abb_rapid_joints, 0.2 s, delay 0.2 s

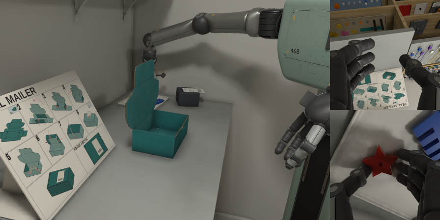R joints 85 74 -120 42 -63 24 -25, 368 -774 872, 0 0 -100, 2 100 0, 38, tips 0 -30 145, 23 27 146, 0 25 146, -23 26 146. L joints 116 76 -112 141 -68 -11 16, 448 269 1054, 42 -17 -89, 69 70 19, 39, tips 0 33 145, 23 -24 147, 0 -24 147, -23 -24 146. Torso joints 789. Base. Camera 918 638 1325, -40 -85 -33, -91 40 7
T_ROB_R: MoveAbsJ [84.7,74.1,-120.2,42.0,-63.3,24.5,-25.0], vmax, fine, tool0;
T_ROB_R: g_MoveTo 37.8;
T_ROB_R: Set_thumb [0.0,-30.2,145.1];
T_ROB_R: Set_index [23.0,26.6,146.4];
T_ROB_R: Set_middle [0.0,25.3,146.4];
T_ROB_R: Set_ring [-23.0,25.9,146.4];
T_ROB_L: MoveAbsJ [116.3,76.0,-111.8,141.0,-67.7,-11.2,16.0], vmax, fine, tool0;
T_ROB_L: g_MoveTo 39.0;
T_ROB_L: Set_thumb [0.0,32.5,144.8];
T_ROB_L: Set_index [23.0,-24.2,146.7];
T_ROB_L: Set_middle [0.0,-24.2,146.7];
T_ROB_L: Set_ring [-23.0,-24.1,146.1];
Set_torso [789.1];
Set_base [0.0,0.0,0.0];

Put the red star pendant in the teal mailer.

T_ROB_R: MoveAbsJ [84.3,73.9,-120.3,41.7,-63.1,24.9,-25.0], vmax, fine, tool0;
T_ROB_R: g_MoveTo 15.6;
T_ROB_R: Set_thumb [0.0,-23.7,145.1];
T_ROB_R: Set_index [23.0,19.4,146.3];
T_ROB_R: Set_middle [0.0,19.0,146.3];
T_ROB_R: Set_ring [-23.0,18.0,146.4];
T_ROB_L: MoveAbsJ [116.4,75.9,-111.8,141.0,-67.7,-11.1,16.1], vmax, fine, tool0;
T_ROB_L: g_MoveTo 39.2;
T_ROB_L: Set_thumb [0.0,33.2,144.6];
T_ROB_L: Set_index [23.0,-24.5,146.8];
T_ROB_L: Set_middle [0.0,-24.6,146.8];
T_ROB_L: Set_ring [-23.0,-24.5,146.2];
